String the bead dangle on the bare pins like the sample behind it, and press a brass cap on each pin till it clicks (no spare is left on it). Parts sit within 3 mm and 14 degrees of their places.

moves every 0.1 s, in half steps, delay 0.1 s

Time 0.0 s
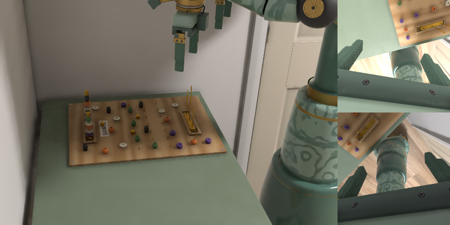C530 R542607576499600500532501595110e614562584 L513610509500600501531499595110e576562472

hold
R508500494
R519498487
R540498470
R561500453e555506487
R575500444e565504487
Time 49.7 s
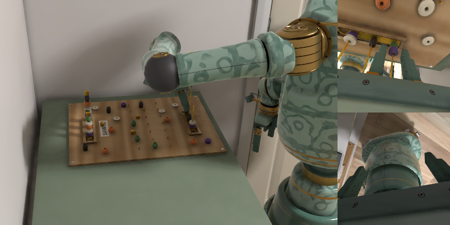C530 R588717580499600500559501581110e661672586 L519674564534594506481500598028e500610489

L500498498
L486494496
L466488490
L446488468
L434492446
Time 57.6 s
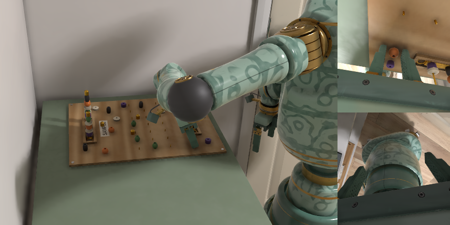C530 R588717580499600500559501581110e661672586 L524680523534594507481499598028e514606451

hold
L500498500500502500471
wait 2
L500500500
L500492500
L500480500
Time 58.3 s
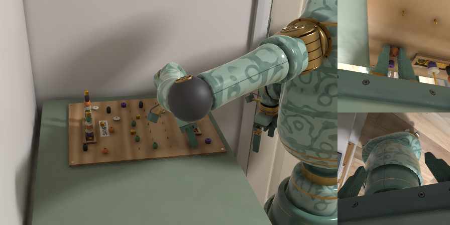C530 R588717580499600500559501581110e661672586 L524680523534594507482499598016e514606451

L506462508
L514440520
L510430538
L498430556
L486442568
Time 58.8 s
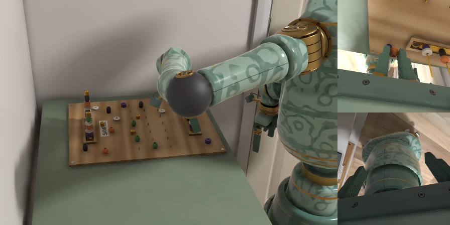C530 R588717580499600500559501581110e661672586 L525667529534594507482499598016e510603455

L482454574
L490472564
L504490542
L510500522
hold
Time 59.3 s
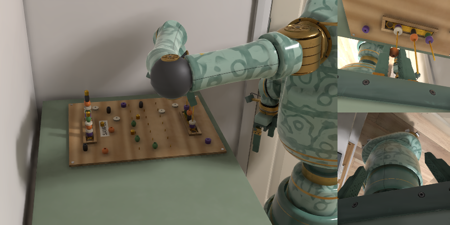C530 R588717580499600500559501581110e661672586 L523659544534594506482500598016e504602468

hold
hold
L500504498
L500510498
L500514498
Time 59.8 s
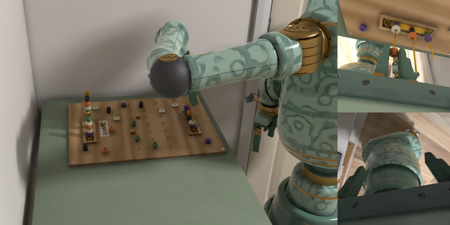C530 R588717580499600500559501581110e661672586 L524660544534594507482499598016e504602468

L500516500
L500522500
L502532500
L502542498
L502546498
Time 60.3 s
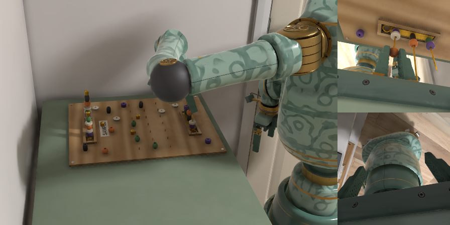C530 R588717580499600500559501581110e661672586 L524667544534594507482499598016e504606469

L500538500
L500524500
L500510500
hold
L500500500
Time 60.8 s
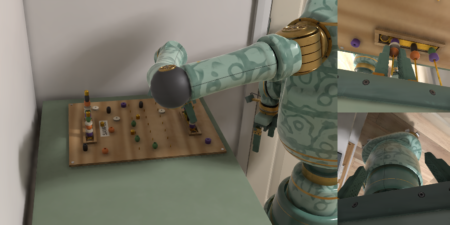C530 R588717580499600500559501581110e661672586 L523673544534594507482499598016e504609469

hold
L500500500500500502514
hold
L502498500
hold
L498498498
L486492496
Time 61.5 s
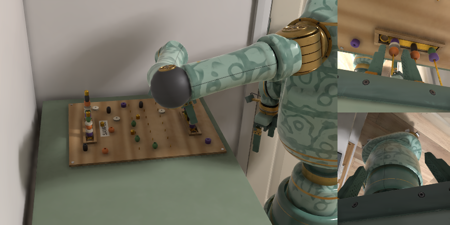C530 R588717580499600500559501581110e661672586 L524673544533594507482499598030e504608469

L470486500
L458480528e486482530
L452476560e478486560
L460486586
L474502598
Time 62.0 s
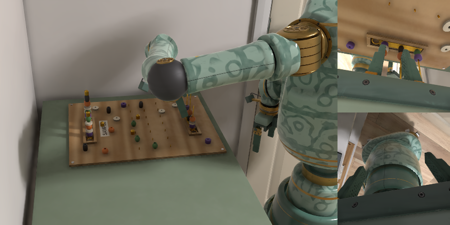C530 R588717580499600500559501581110e661673586 L514669552533594507482499598030e501606480

L486512602500498500500
L490516598
L496518576
L500516548
L500510522
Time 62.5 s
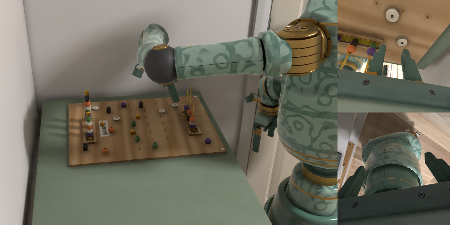C530 R588717580499600500559501581110e661673586 L511672576534594506481500598030e500609502

hold
hold
hold
L502516500
L502532500
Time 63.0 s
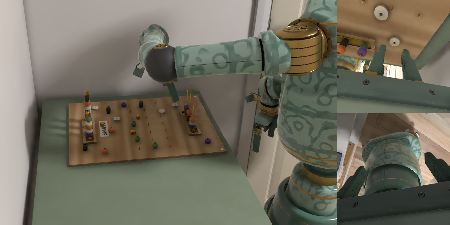C530 R588717580499600500559501581110e661673586 L511675578534594507481499598030e500611503

L500534498
L500526498
L500512500
L500504500
hold
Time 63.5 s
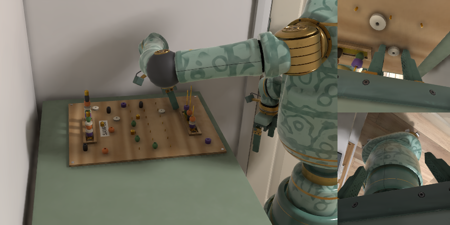C530 R588717580499600500559501581110e661673586 L510680578534594507481499598030e501614503

hold
L502500500500500500470
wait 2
L500498498
L500496498
L500486500
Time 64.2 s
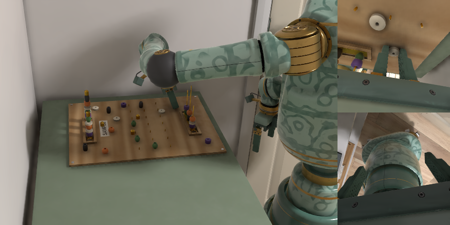C530 R588717580499600500559501581110e661673586 L511680577534594507481499598019e501614503

L500474500
L502450492
L506430484
L510422470
L514424458
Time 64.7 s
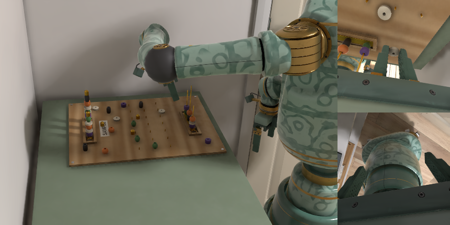C530 R588717580499600500559501581110e661673586 L511668575533594507481499598019e499606498

L524436448
L532450448
L534472466
L528492484
L516500496
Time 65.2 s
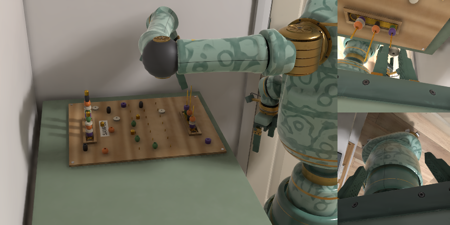C530 R588717580499600500559501581110e661673586 L518656564533594507481499598019e499599488

L506500500
L502500500
hold
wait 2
L502504500
L502510500
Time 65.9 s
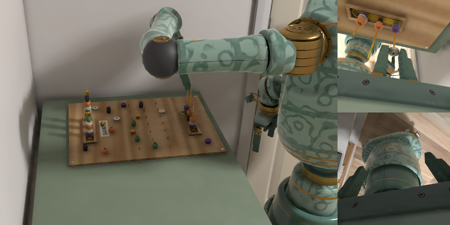C530 R588717580499600500559501581110e661673586 L519656564534594507481500598019e499600488

L500514500
L500516500
L502524500
L500532500
L500544500
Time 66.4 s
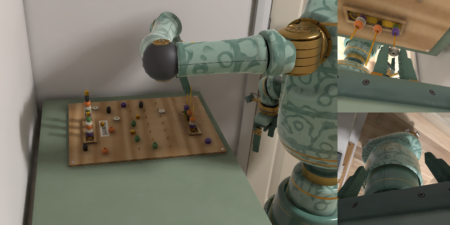C530 R588717580499600500559501581110e661673586 L519661564534594507481500598019e499603488

L500548500
L502540498
L500524498
L500510500
L500502500
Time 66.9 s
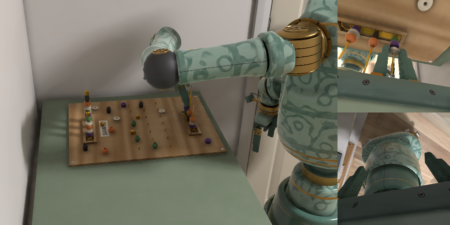C530 R588717580499600500559501581110e661673586 L519671564534594507481500598019e500608488

hold
hold
L502500500500500500510
L502500500500500500509
hold
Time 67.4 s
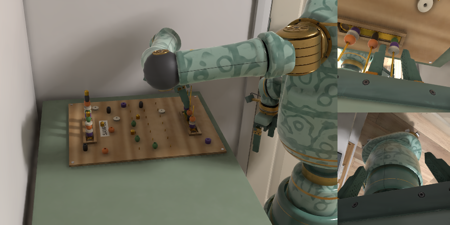C530 R588717580499600500559501581110e661673586 L519671564534594507481499598028e500608489

L500498500
L492496498
L476490494
L464488474
L462490444
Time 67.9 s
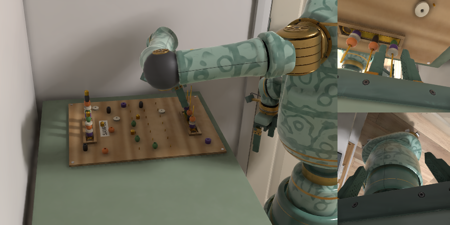C530 R588717580499600500559501581110e661673586 L515670562534594507481500598028e500607486

L478492416
L508496402
L536502400
L554506404
L566510414
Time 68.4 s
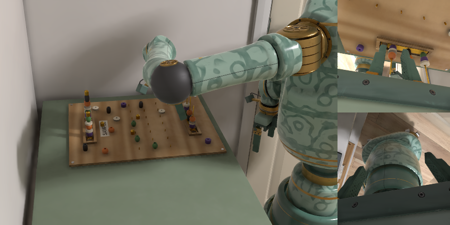C530 R588717580499600500559501581110e661673586 L518669537533594508481499598028e507604462

L576514428
L572516448
L556514474
L534510492
hold
